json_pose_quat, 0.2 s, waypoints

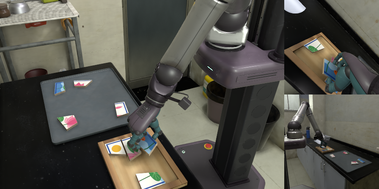R 412 209 41, -12 -3 -99, 94 32 -12, 30, tips 15 16 110, 16 77 111, 6 45 62, -10 42 56, -22 42 51. Base. Camera 577 775 623, -22 -80 -56, -96 26 -1
{"arm": {"position": [0.412, 0.209, 0.041], "rotation": [0.039, -0.583, -0.810, 0.046], "gripper": 0.030, "thumb": [0.015, 0.016, 0.110], "index": [0.016, 0.077, 0.111], "middle": [0.006, 0.045, 0.062], "ring": [-0.010, 0.042, 0.056], "little": [-0.022, 0.042, 0.051]}, "base": [0.000, 0.000, 0.000]}

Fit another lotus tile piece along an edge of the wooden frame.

{"arm": {"position": [0.401, 0.226, 0.037], "rotation": [0.039, -0.634, -0.771, 0.048], "gripper": 0.015, "thumb": [0.016, 0.021, 0.109], "index": [0.017, 0.072, 0.110]}}
